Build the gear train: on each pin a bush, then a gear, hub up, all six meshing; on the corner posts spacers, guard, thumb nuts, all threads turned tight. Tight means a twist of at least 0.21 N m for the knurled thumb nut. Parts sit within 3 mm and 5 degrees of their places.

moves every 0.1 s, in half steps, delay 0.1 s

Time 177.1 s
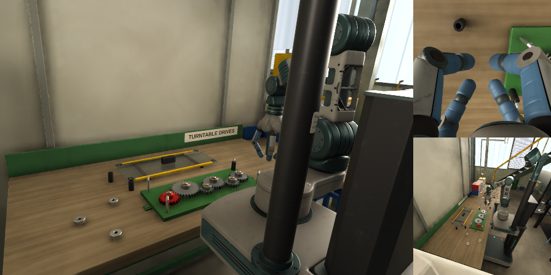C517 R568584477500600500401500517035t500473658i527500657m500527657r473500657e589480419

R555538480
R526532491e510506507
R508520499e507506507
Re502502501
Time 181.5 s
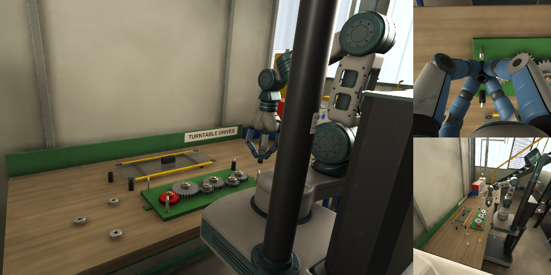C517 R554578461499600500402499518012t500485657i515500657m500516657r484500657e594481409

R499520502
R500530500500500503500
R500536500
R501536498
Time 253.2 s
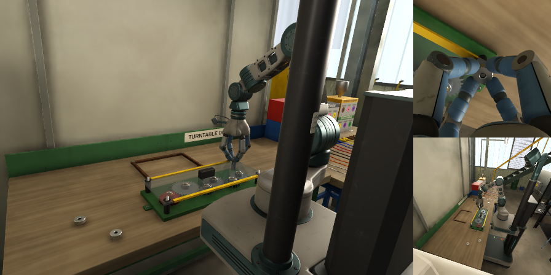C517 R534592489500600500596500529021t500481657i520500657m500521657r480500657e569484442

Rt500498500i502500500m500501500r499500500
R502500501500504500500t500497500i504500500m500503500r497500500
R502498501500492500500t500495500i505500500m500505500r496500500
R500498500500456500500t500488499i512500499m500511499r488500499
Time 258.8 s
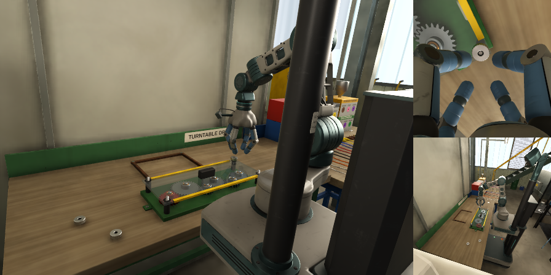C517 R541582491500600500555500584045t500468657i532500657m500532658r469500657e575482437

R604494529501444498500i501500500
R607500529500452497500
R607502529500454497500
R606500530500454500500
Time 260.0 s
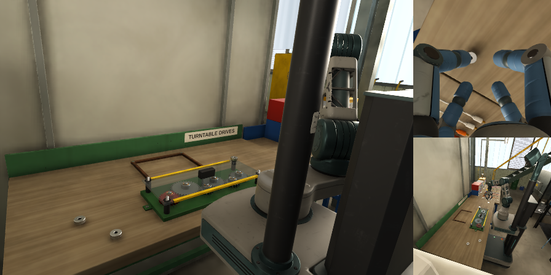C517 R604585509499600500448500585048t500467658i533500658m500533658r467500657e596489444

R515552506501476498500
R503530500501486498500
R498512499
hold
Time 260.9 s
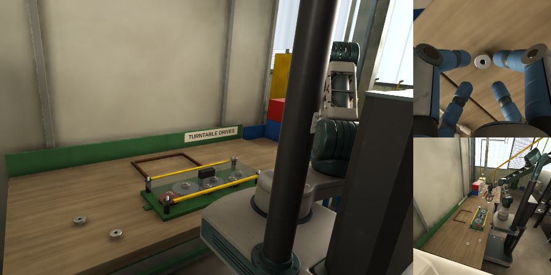C517 R610596510500600500432500573048t500467658i533500658m500533658r467500657e599493450

R497530500t500505500i495500500r504500500
R497542500t500504500i496500500m500497500r504500501
R498544499t500503499i496500498m500496498r503500499
R500534500t500507497i489500495m500488495r510500496
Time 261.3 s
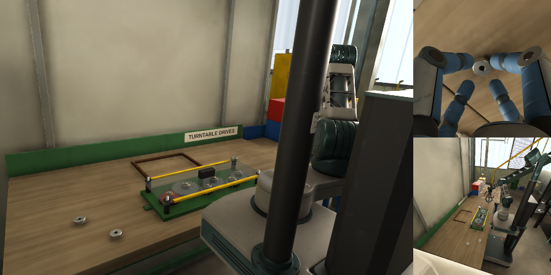C517 R609603511500600500432500573036t500473658i528500658m500527658r471500658e599495452

R500520500t500501500i499500500m500499500r502500500
R500508500t500499501m500502501r500500501
Rm500504502r496500502
Rt500502499i495500498m500495498r505500498
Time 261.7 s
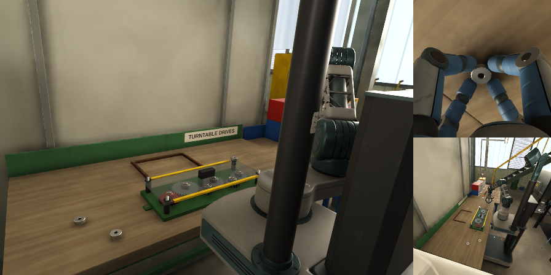C517 R609606511500600500432500573029t500476657i524500656m500524657r475500657e599497454

Rt500509496i486500494m500485494r514500494
Rt500514493i479500489m500478489r521500489
Rt500511495i483500491m500482491r518500491
hold
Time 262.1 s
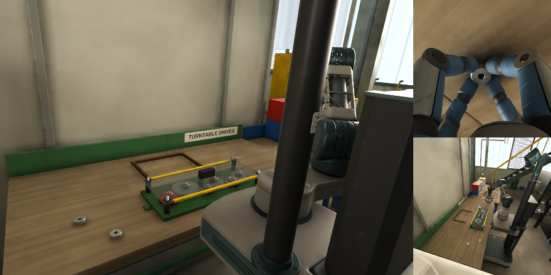C517 R609607511500600500432500574022t500479655i520500655m500519655r479500655e599497454

Ri484500492
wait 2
R500486500
R500468500500498500500
R500440500500484500500
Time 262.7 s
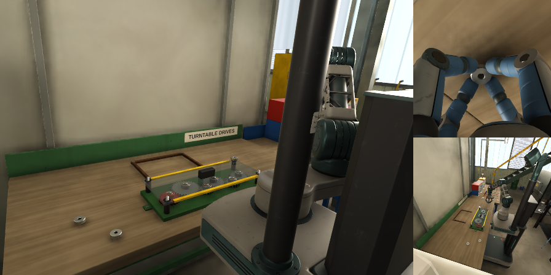C517 R609605510500600500432500573021t500479655i520500655m500519655r479500655e599496454

R498418499500466500500
R488406489500452500500e494474449
R473408476500446500500
R452430457500436500500
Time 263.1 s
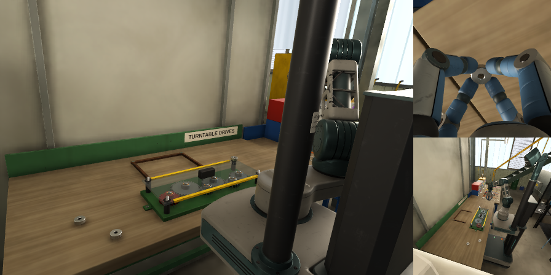C517 R608588509500600501416500554021t500479655i520500655m500519655r479500655e598491446

R431458442497426500500
R421482432497428500500
R419494428500438500500
R417502427500442500500
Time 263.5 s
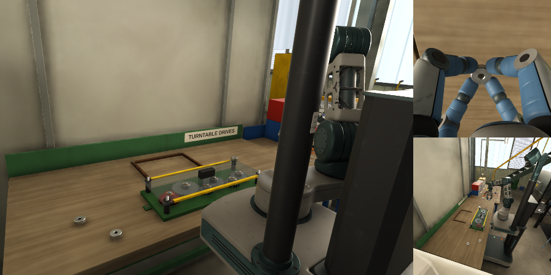C517 R594580497500600501400500507021t500479655i520500655m500519655r479500655e594485433

R415502426497444500500
R417502427497444500500
R417500427499444502500
R417500427499444502500
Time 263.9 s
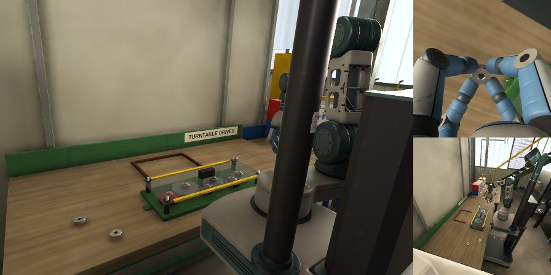C517 R577580481501600501406501467021t500479655i520500655m500519655r479500655e591482420

R417500427499444502500
R421502432497446500500
R427502437497452500500
R445500454499464502500
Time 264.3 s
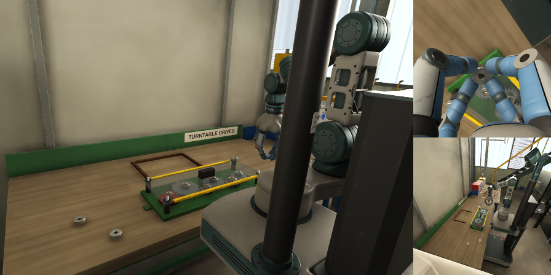C517 R560581467500600501426501433021t500479655i520500655m500519655r479500655e592480412

R465500470499478502500
R485500487499490502500
hold
hold
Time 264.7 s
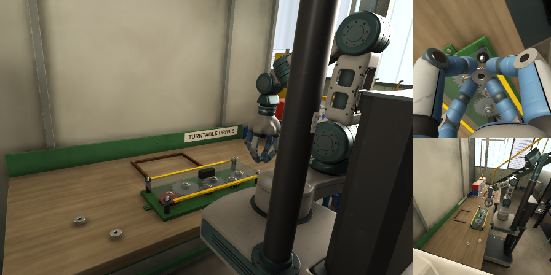C517 R554581461500600500436500423021t500479655i520500655m500519655r479500655e593481411

hold
R500502500500488500500
R500506500500472500500
R500512500500446500500
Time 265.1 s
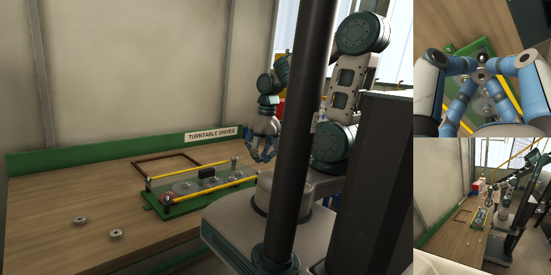C517 R554581461499600500441500420021t500479655i520500655m500519655r479500655e593480411

R500518500498424499500
R500522500501410498500
R502522501501404498500
R503520500500408500500e488502504
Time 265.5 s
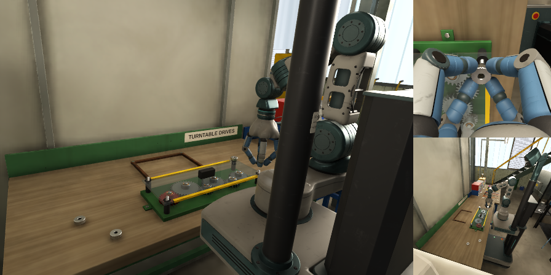C517 R554585461500600500491500400021t500479655i520500655m500519655r479500655e592480413

R501518498500422500500
R502516497500448500500
R499516502500472500500
R499518502
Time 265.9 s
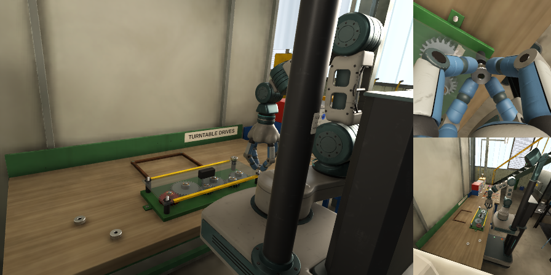C517 R554589461501600500538500408021t500479655i520500655m500519655r479500655e590481415

R501516498i484499492r516499492
R500510500502500501500
hold
hold
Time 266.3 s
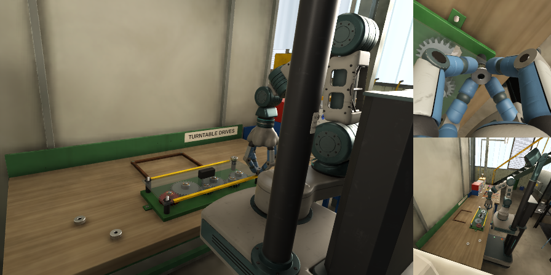C517 R554591461500600500541500409021t500479655i520500655m500519655r479500655e588481417

hold
R500500500500546500500
R500500500500592500500i484499492r516499492
R500502500500614500500i484499492r516499492
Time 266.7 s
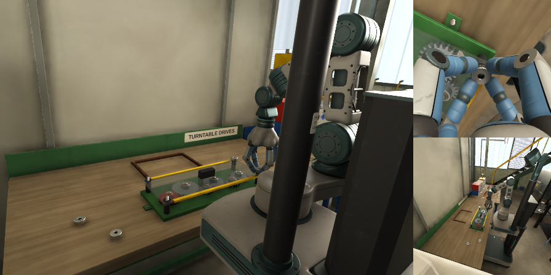C517 R554591461500600500521500402021t500479655i520500655m500519655r479500655e588481416

R500500500500616500500i484499492r516499492
R500500500500618500500i484499492r516499492
R500500500500616500500i484499492r516499492
R499500502500616500500i484499492r516499492e492504497
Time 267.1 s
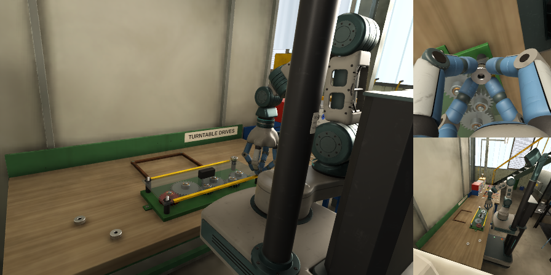C517 R554591461500600500442500418021t500479655i520500655m500519655r479500655e588481416

R499500502500616500500i484499492r516499492
R500500500500616500500i484499492r516499492
R499500502500616500500i484498492r517498492
R499500502500616500500i484498492r516498492
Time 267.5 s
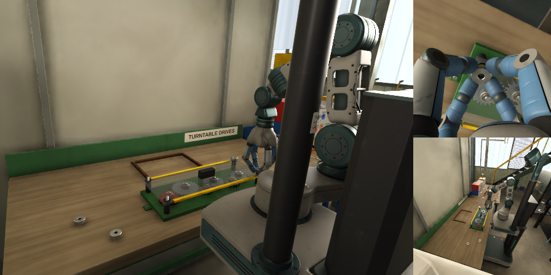C517 R554591461500600500401500487021t500479655i520500655m500519655r479500655e587481416

R502500501500616500500i484498492r516498492
R502500501500616500500i484498492r516498492e495506494
R502500501500616500500i484498492r516498492
R502500501500616500500i484498491r516498492
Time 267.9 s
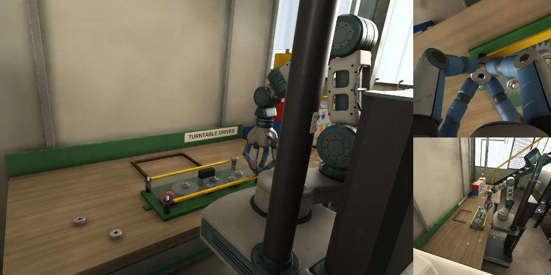C517 R554591461501600500424501565021t500479655i520500655m500519655r479500655e587482415

R502500501499616502500i484498492r516498492
R502500501502616501500i484498492r516498492
R502500501502616501500i484498492r516498492e494506491
R502500501500616500500i484498491r516498492
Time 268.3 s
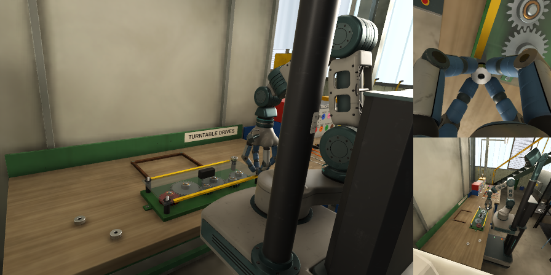C517 R554591461500600500496500600021t500479655i520500655m500519655r479500655e586482414

R502500501500616500500i484498492r516498492
R502500501500616500500i484498492r516498492
R503500500502616501500i484498492r516498492
R501500498502616501500i484498492r516498492
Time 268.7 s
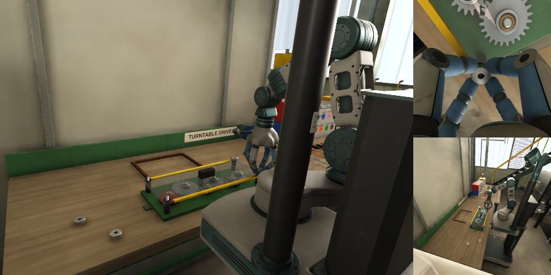C517 R554592462500600500571500570021t500479655i520500655m500519655r479500655e585483413

R501500498500616500500i484498492r516498492
R500500500500616500500i484498492r516498492e502500504
R500500500500616500500i484498492r516498492
R500500500500616500500i484498492r516498492
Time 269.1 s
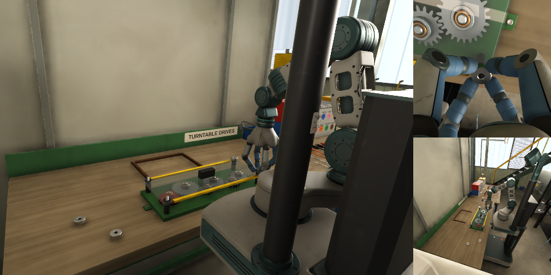C517 R554592461500600500600500495021t500479655i520500655m500519655r479500655e585483413

R501500498500608500500t500507497i488498494m500488494r513498494
R500500500500568500500t500503499i496499498m500496498r504499498
Rt500499500i501500500m500501500r499500500
Rt500497500i503500500m500503500r497500500
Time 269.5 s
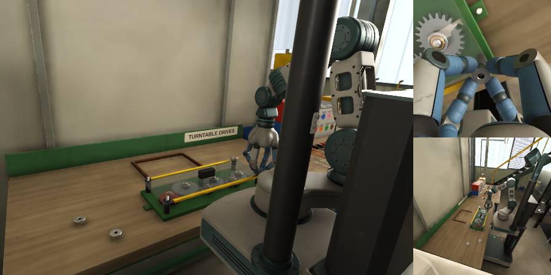C517 R554592461500600500579500439023t500478656i521500655m500520655r478500655e585484412

R500498500500496500500t500495500i505500500m500505500r495500500
Rt500492501i509500501m500510501r492500501
R500498500500488500500i509500502m500510502r492500502
R500498500500452500500t500495502
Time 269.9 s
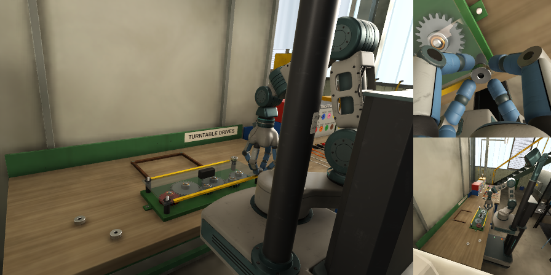C517 R554591461500600500580500440036t500472656i527500656m500526656r472500656e586484412

R500498500500412500500
R500500500500390500500e502498501
R500500500500384500500t500499500
R500500500500384500500
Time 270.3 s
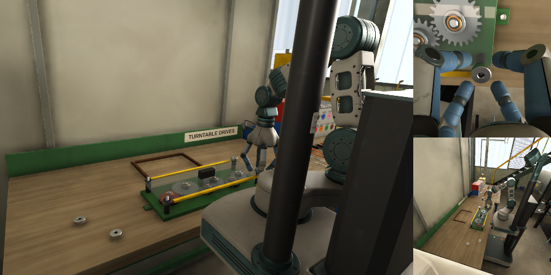C517 R554591461500600500600500498044t500468658i532500657m500532657r468500657e586483413

R500500500500386500500i501500500m500501500
R500500500500386500500
R500500500500386500500
R499500502500386500500
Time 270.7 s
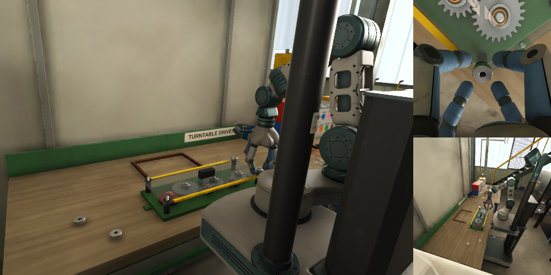C517 R554591461500600500569500572046t500467657i532500657m500532657r468500657e587482414

R500500500498386499500r499500500
R500500500498384499500e499500502
R500500500500384500500
R500500500500386500500
